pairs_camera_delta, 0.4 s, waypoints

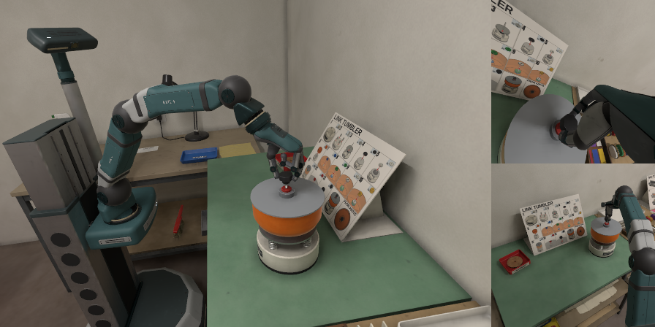R 102 29 666, 8 89 44, 91 11 -40, 18, tips 15 23 124, 15 67 125, 7 44 63. Camera 575, -8 -89 -44

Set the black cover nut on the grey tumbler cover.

position x=+1 y=+4 z=-1 rotation rx=+0.1 ry=-0.1 rz=-0.1 grip=-15 thumb thumb_x=+2 thumb_y=+16 thumb_z=-4 index index_x=+2 index_y=-15 index_z=-4 middle middle_x=+0 middle_y=+0 middle_z=+0
